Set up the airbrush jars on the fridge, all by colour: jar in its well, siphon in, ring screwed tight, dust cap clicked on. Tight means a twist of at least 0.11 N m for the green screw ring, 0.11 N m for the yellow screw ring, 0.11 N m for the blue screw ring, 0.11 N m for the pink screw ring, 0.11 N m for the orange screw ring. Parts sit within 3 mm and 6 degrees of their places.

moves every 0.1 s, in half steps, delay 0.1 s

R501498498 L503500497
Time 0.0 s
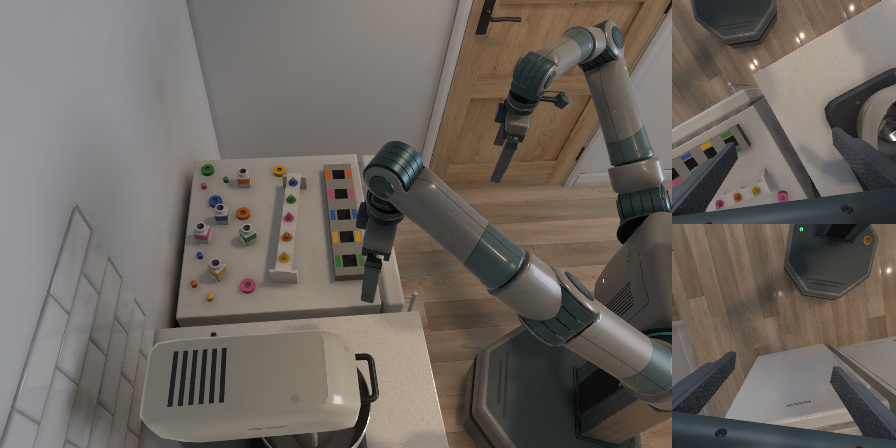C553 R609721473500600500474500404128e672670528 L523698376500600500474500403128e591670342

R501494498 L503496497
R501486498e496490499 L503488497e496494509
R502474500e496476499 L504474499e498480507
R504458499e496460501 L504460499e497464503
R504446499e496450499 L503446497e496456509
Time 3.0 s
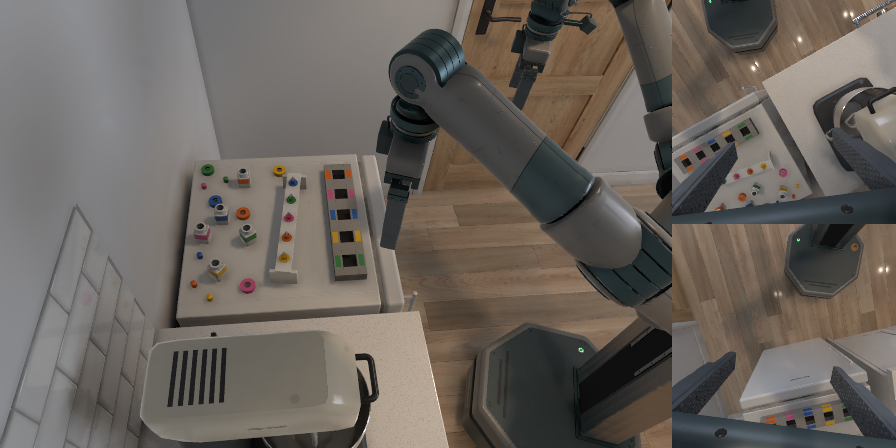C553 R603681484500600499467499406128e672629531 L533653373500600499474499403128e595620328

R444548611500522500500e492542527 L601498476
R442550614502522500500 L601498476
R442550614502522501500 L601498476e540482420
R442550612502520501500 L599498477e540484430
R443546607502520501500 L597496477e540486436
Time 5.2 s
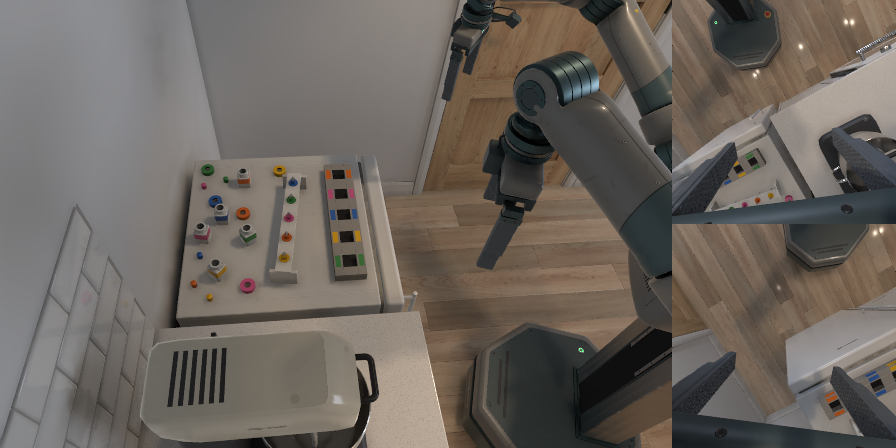C553 R585696519500600500446500416128e668642538 L564653366500600500474500403128e609614300

hold
hold
B501498502
B503494509
B507488519
B511481529
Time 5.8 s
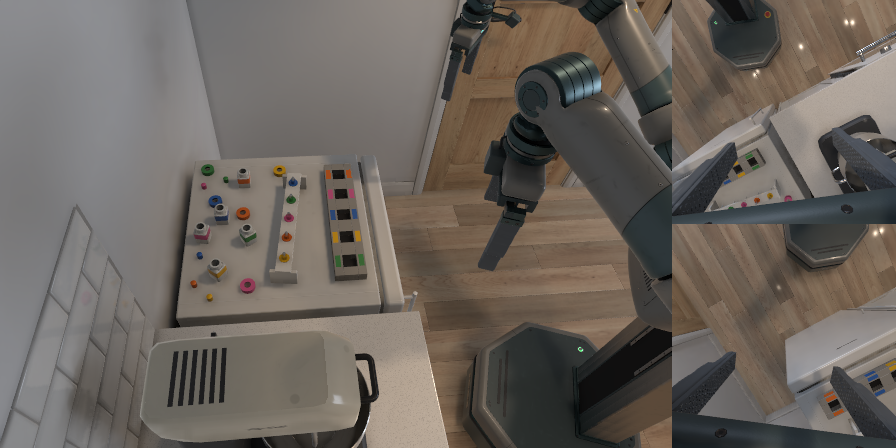C553 R581696518500600500449500414128e663642539 L564653364500600500477500403128e611614300

B514474539
B518468548
B521463555
B524459562
B527456569
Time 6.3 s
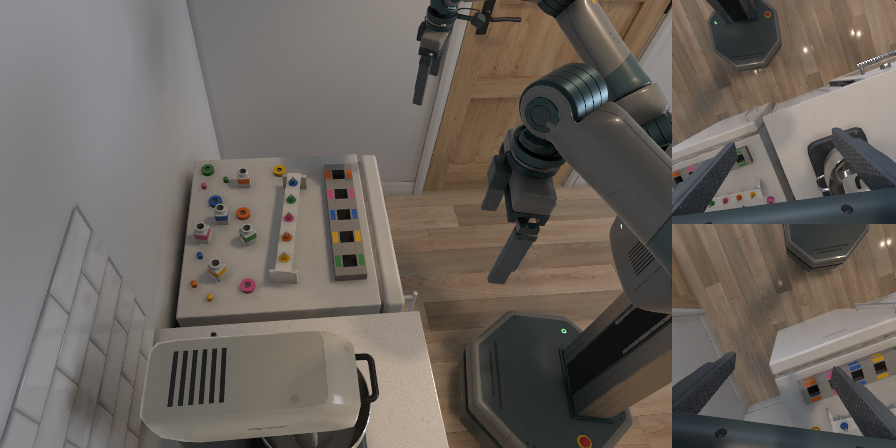C553 R553696512500600500466500406128e629643547 L564653358500600500495500400128e623614303

B530453574
B531450578
B531449580
B532448581
B532448581
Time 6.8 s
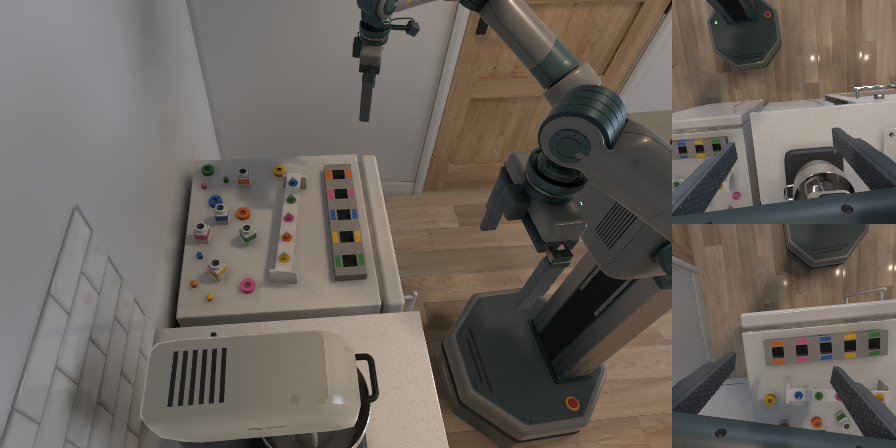C553 R516696494500600500491500400128e576643547 L567653348500600500521500402128e640614311

B531449580
B530451576
B529453572
B526457567
B523461561
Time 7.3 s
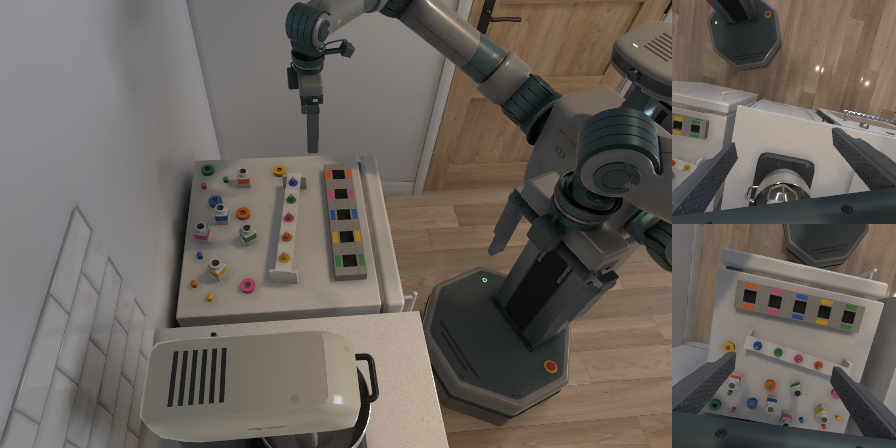C553 R481696461500600500522500402128e526642532 L573653338500600500550500413128e653614323

B520466553
B517471545
B513477535
B509483526
B506489516
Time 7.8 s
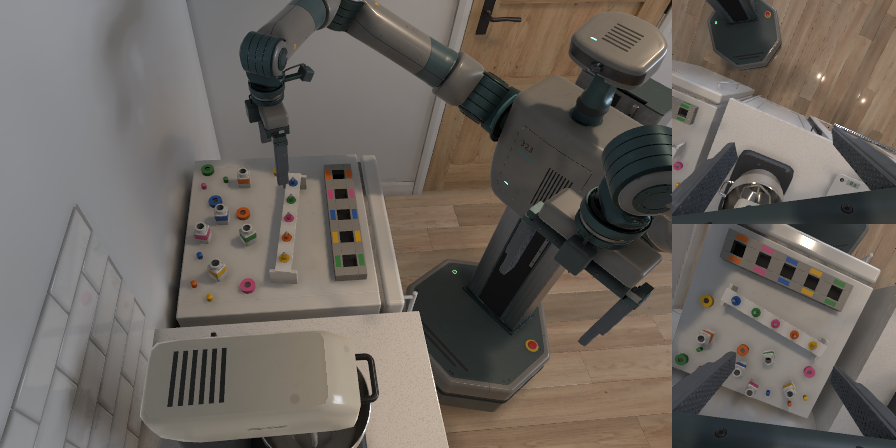C553 R468696442500600500536500407128e501642519 L578653334500600500562500422128e659614331

hold
L506498500
hold
hold
hold
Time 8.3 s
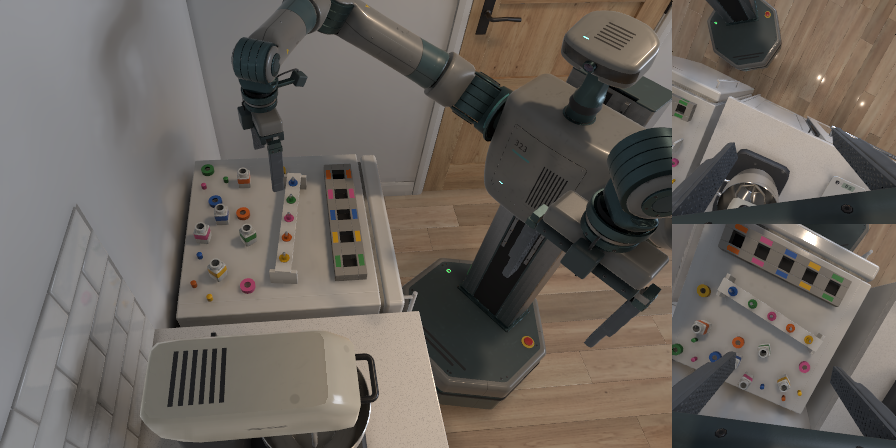C553 R467696439500600500538500407128e499642518 L579653333500600500564500423128e659614332

hold
E490506
E465520
E432539
E402556
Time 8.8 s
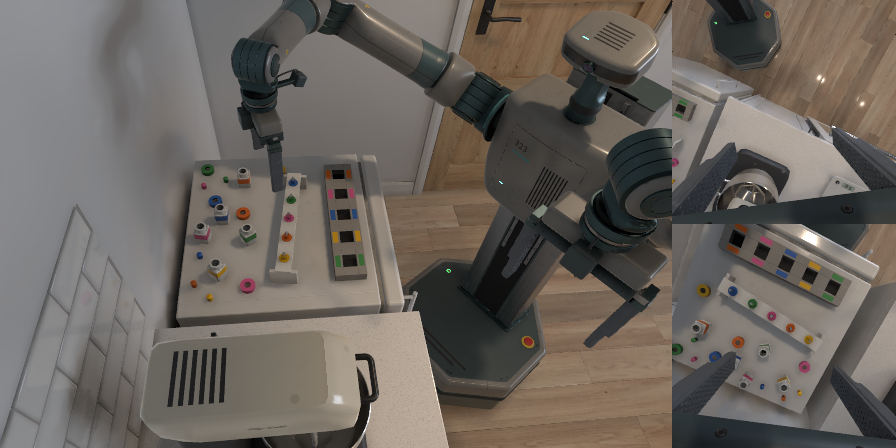C553 R467696440500600500538500407128e499642518 L579653333500600500564500423128e659614332

E385565
E387564
E408552
E442533
hold
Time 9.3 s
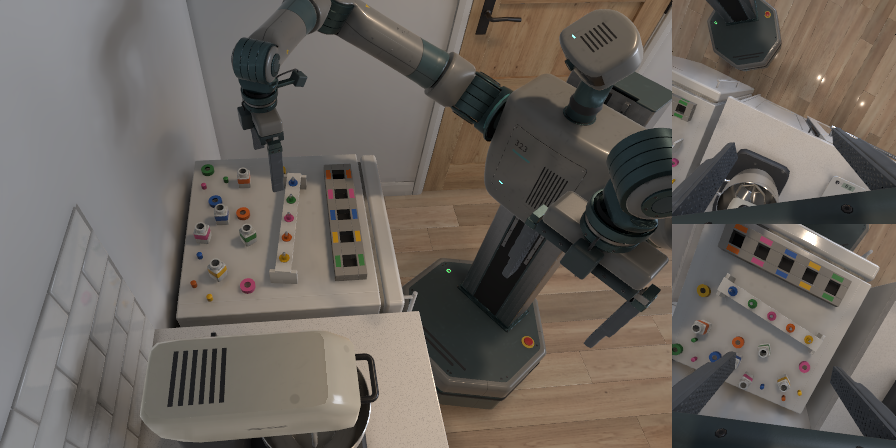C553 R467696440500600500538500407128e499642518 L579653333500600500564500423128e659614332

hold
hold
hold
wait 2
R498508502
R492524504
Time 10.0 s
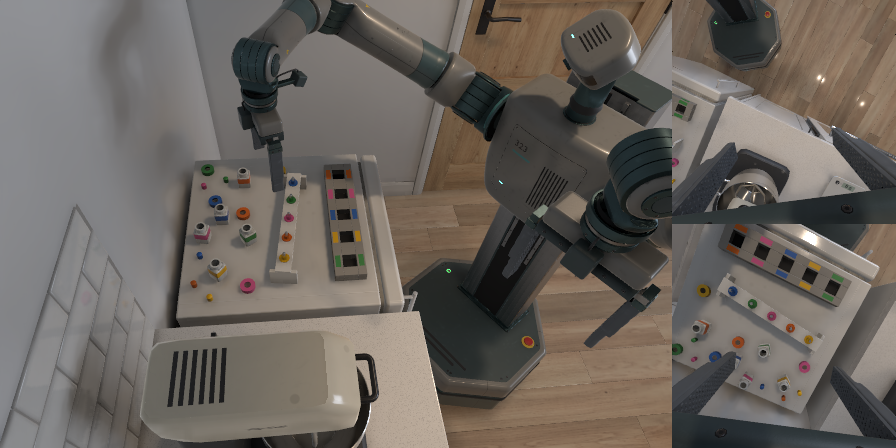C553 R466696440500600500538500407128e499643518 L579653333500600500564500423128e659614332

R484550508
R474576510
R466596511
R464608513500500500460e480548504
R462614515500500500460e482550504
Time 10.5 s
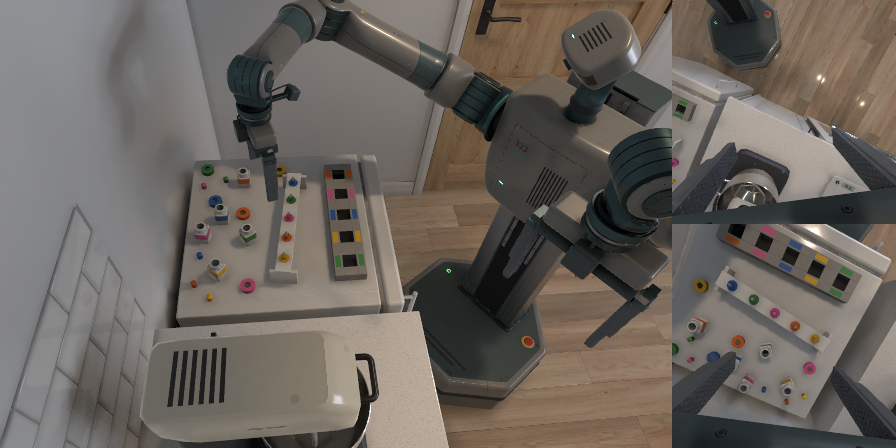C553 R460713441500600500538500407121e496651519 L578653333500600500564500423128e659614332

R464616513500500502460e482550500
R464616513500500502460e482554498
R464614513498500502465e482554498
R464614513e482554494
R464612511e482554488
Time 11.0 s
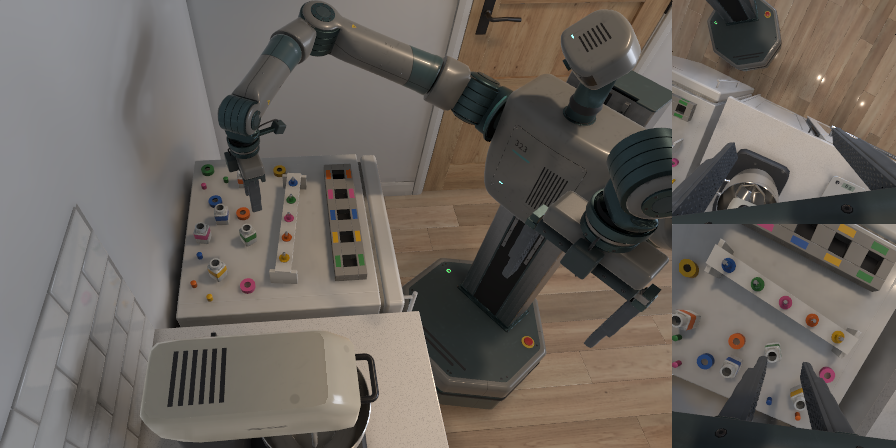C553 R452738444500600500538500407046e492661520 L579653333500600500564500423128e659614332

R468602511e484548484
R476586510
R484562506
R492540504
R498520502
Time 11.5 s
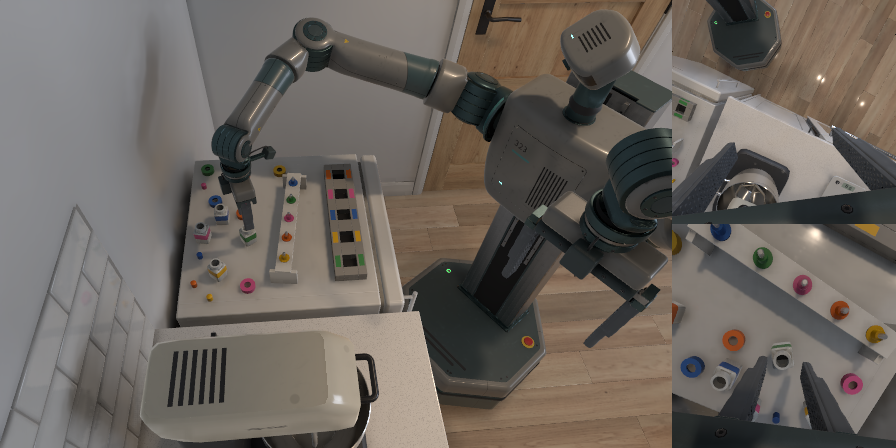C553 R447755446500600500538499407046e490670518 L578653333500600500564500423128e659614332

hold
R502500500500500500500
hold
hold
hold
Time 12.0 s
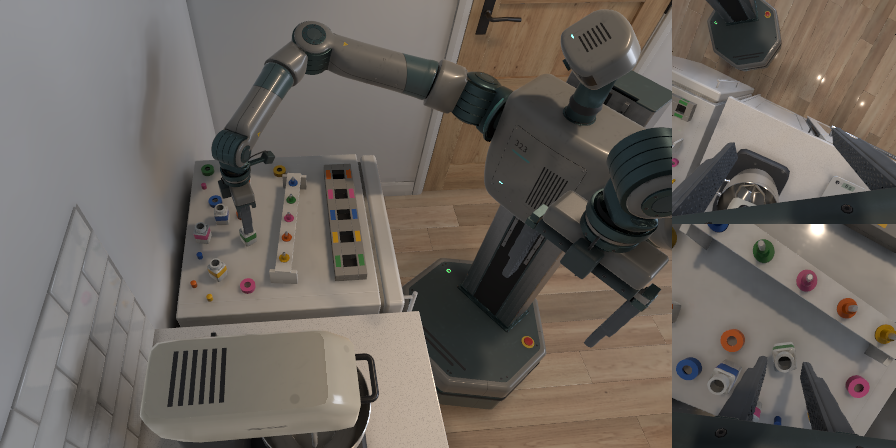C553 R446757446500600499538499407046e490670518 L579653333500600500564500423128e659614332

R504512500
R504524498
R504534498
R502530498
R502520500
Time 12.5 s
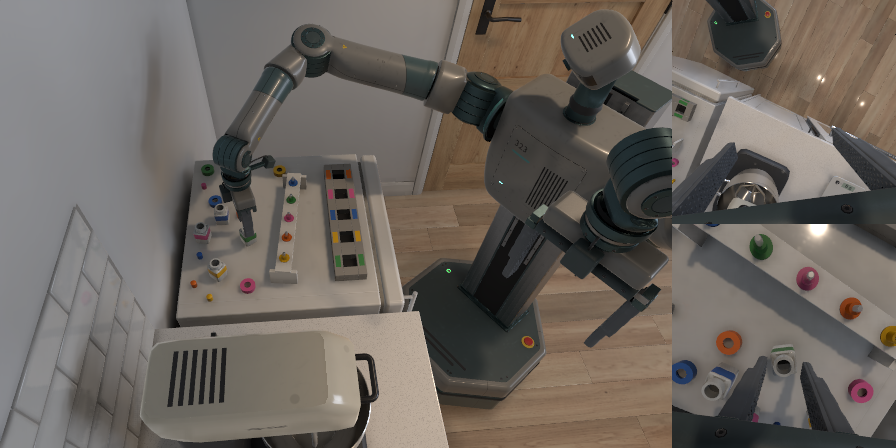C553 R447762446500600499538499407046e489672517 L578653333500600500564500423128e659614332

hold
hold
R502498500500500500472
hold
R502498500
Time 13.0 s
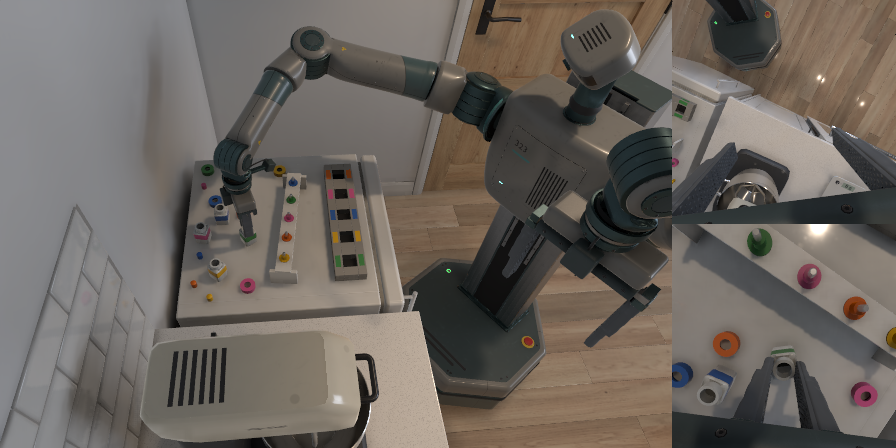C553 R446763446500600499538499407027e489673517 L579653333500600500564500423128e659614332

hold
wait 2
R504484500
R506466500
R514436496500504500500
R530412493500508500500e508460504
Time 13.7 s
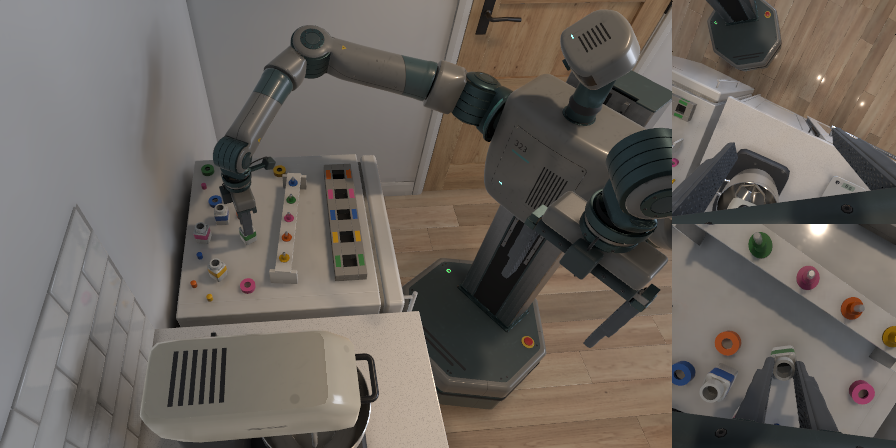C553 R447757446500600499537499407027e490671518 L578653333500600500564500423128e659614332

R554402485500514500500e512448506
R578406479502520500500
R600422474502524500500
R613438468502524500500
R623458466500524498500
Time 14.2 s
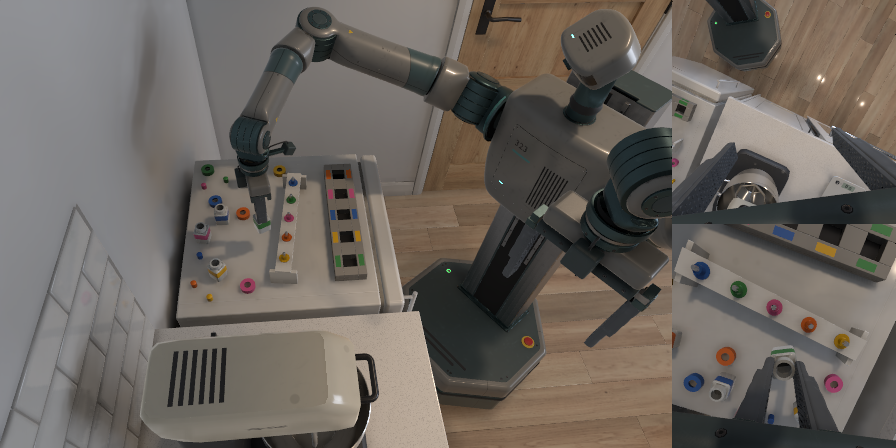C553 R465740440499600500522500403027e493661521 L579653333500600500564500423128e659614332

R627472464500526498500e508466488
R631486464500526498500e506468478
R631496462500526498500e505470468
R633510464500526498500e501478460
R631518464500526498500e499480452
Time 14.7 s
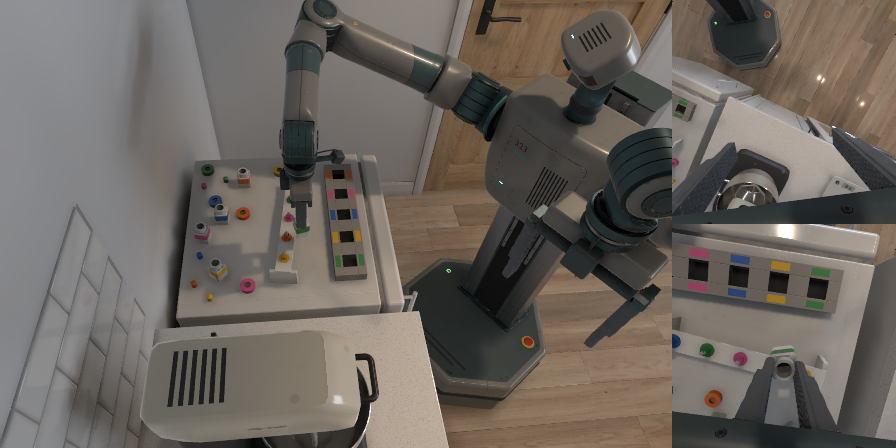C553 R492739432499600500503500400027e494654517 L579653333500600500564500423128e659614332

R627532464500526498500e497484442
R621542466498524498500e495492436
R603554472498524498500e493504438
R580558479498522498500e493512442
R550554487500516498500
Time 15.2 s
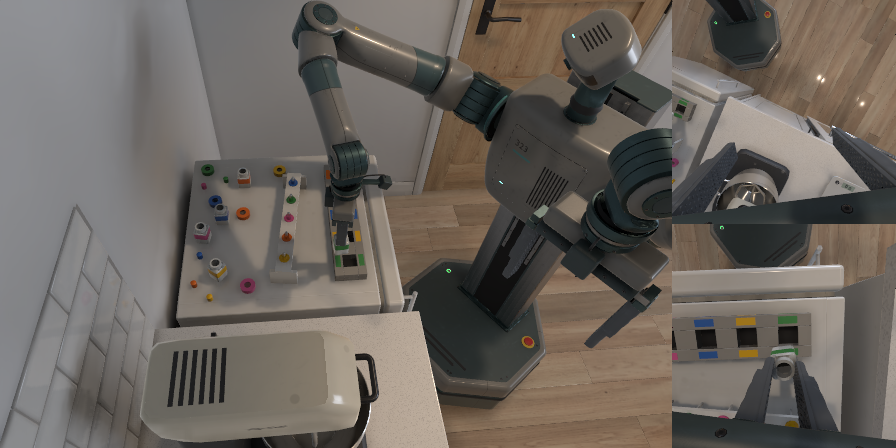C553 R512747426499600500487500401027e493652504 L579653333500600500564500423128e659614332

R528540494500510498500
R512524498
hold
hold
hold
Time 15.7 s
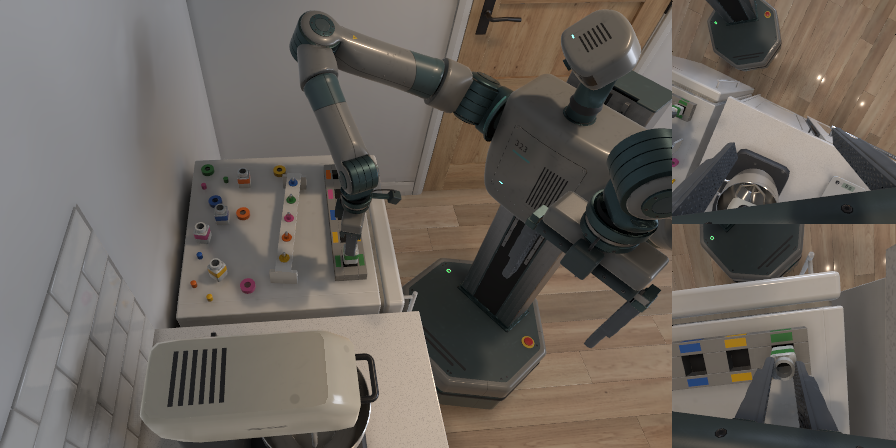C553 R516753425500600500483500402027e493654501 L579653333500600500564500423128e659614332

hold
R500500500500502500500
R500502502
R502506502
R502508502
R502512500
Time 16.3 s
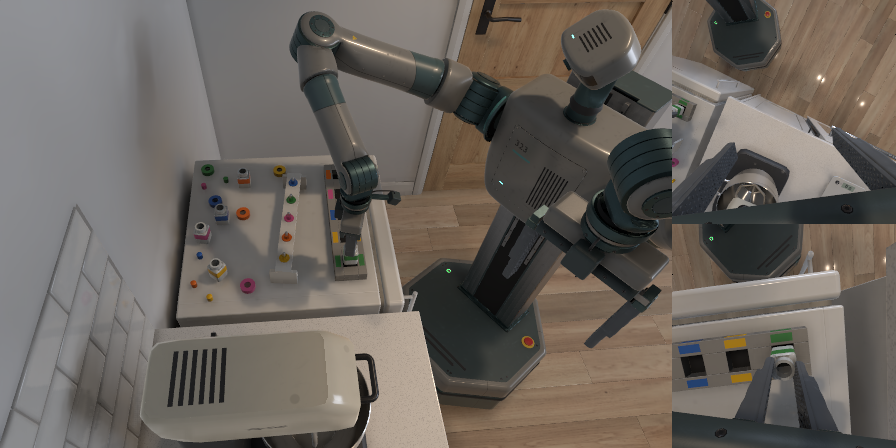C553 R516754425500600500482500402027e492655501 L579653333500600500564500423128e659614332

R502512500
R502512500
R502512502
R502512502
R502512502
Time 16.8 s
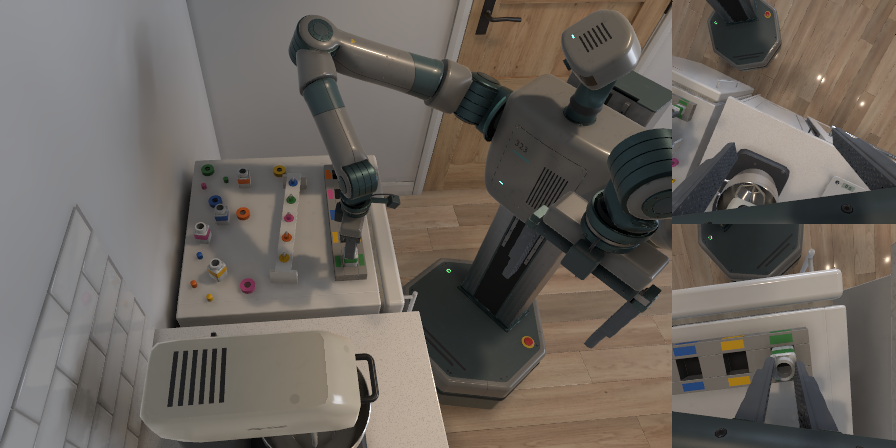C553 R516757425500600500482500402027e492657500 L579653333500600500564500423128e659614332

R502512500
R502514500
R502514502
R502510502
hold
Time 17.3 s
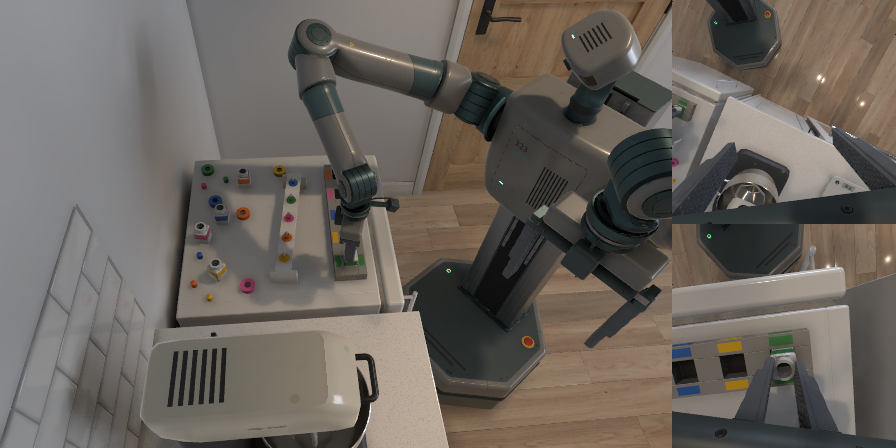C553 R516760425500600500482500402027e491659499 L579653333500600500564500423128e659614332

hold
hold
R502500500500500500515
hold
hold
R502488502
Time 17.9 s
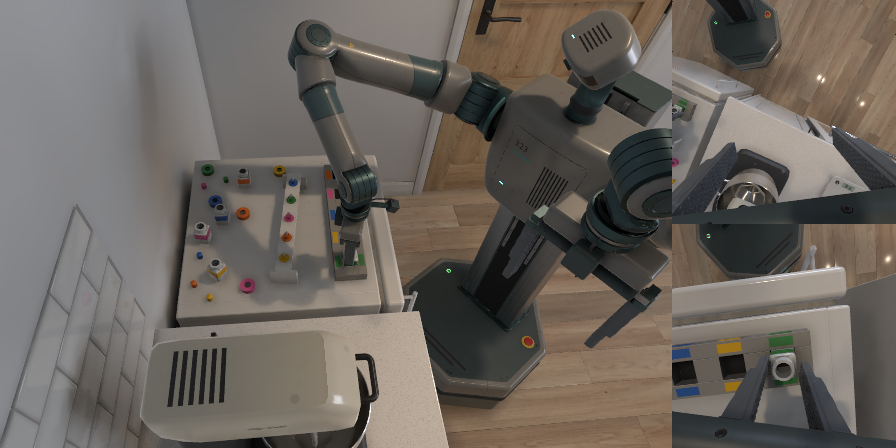C553 R516761425500600500482500402042e491659499 L579653333500600500564500423128e659614332

R502474502e506480502
R488458500e508474510
R466448497
R432448495500502500500
R400456492500502500504
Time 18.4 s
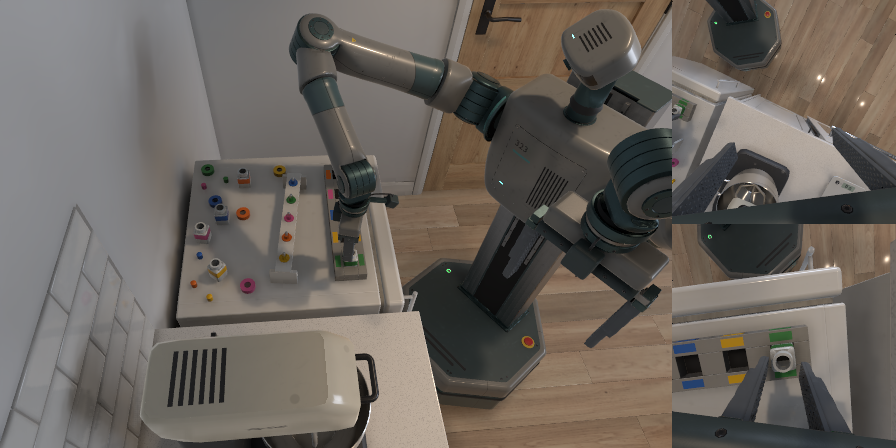C553 R511753425500600500482500402042e492655502 L579653333500600500564500423128e659614332

R376468490500504500500
R366478490e496514506
R362486490e494516494
R362490490500504502500e494516486
R362494488
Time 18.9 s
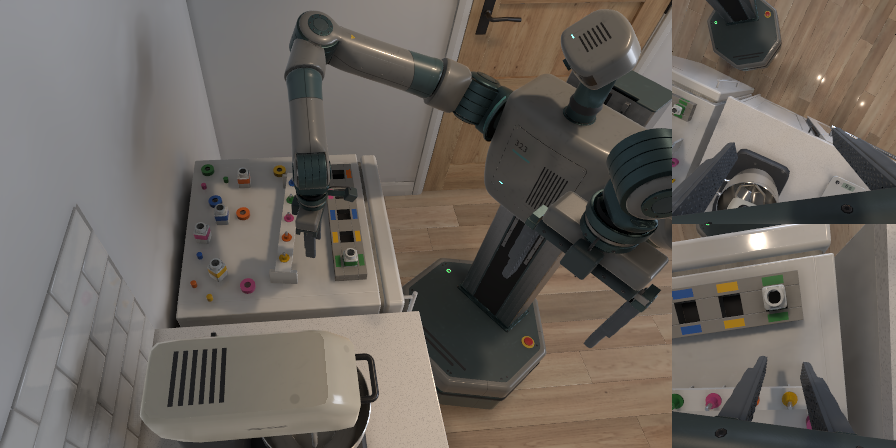C553 R486748423501600500480500402046e491658504 L579653333500600500564500423128e659614332

R362498488
R362502488500504502500
R362506488
R362512488500504504500
R364516488
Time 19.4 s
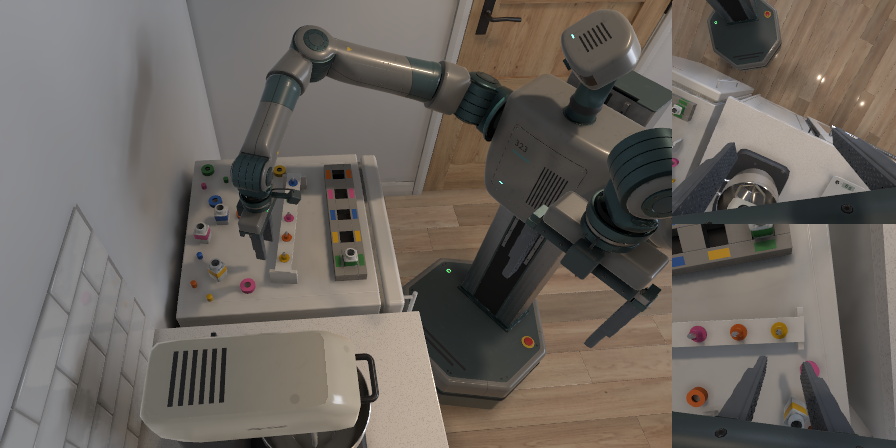C553 R456748420501600500477500403046e489665495 L579653333500600500564500423128e659614332

R374524488500504504500
R386528488
R414532493
R446532495
R474524498 L504498502
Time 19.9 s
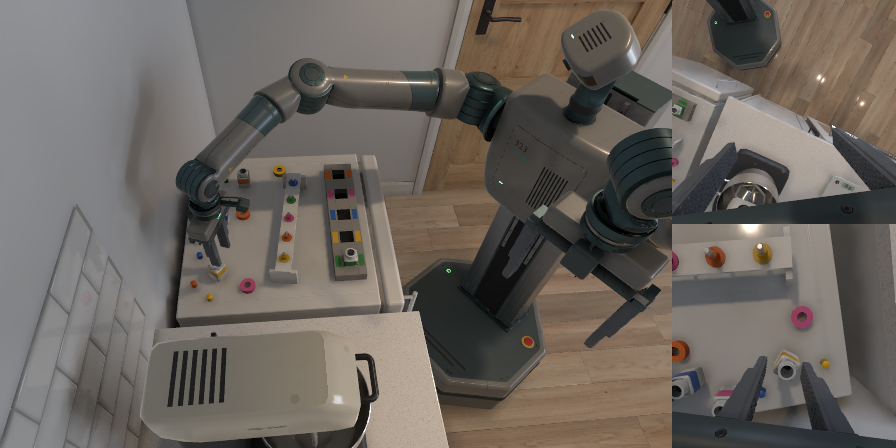C553 R431755418501600500475500403046e489675480 L578653333500600500564500423128e659614332

hold
hold
hold
hold
R502500500
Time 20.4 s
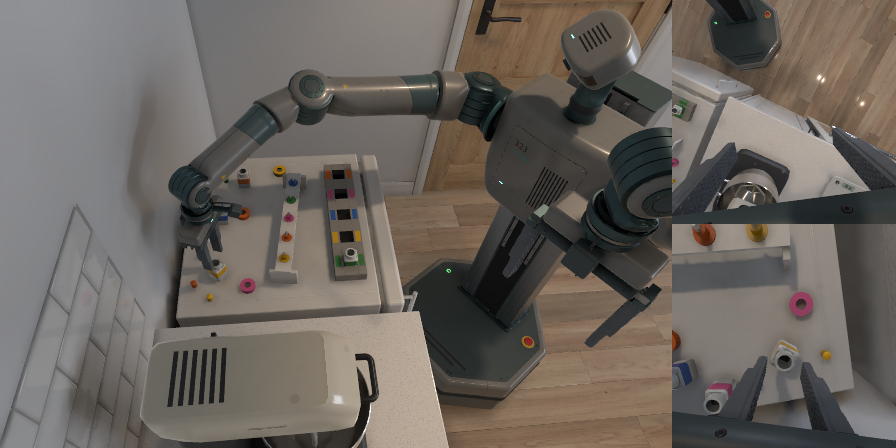C553 R429757418500600500475500403046e489677479 L579653333500600500564500423128e659614332

R504512500
R506524500e500516488
R506532500e500518486
R504532500e500520484
Re502514488
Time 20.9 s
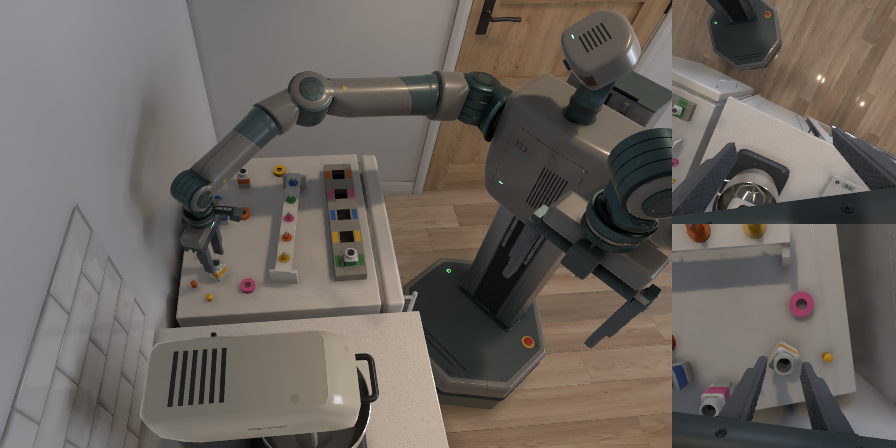C553 R430761418500600500475500403046e489679478 L579653333500600500564500423128e659614332

R502510502
hold
R504498502500502500472
hold
hold
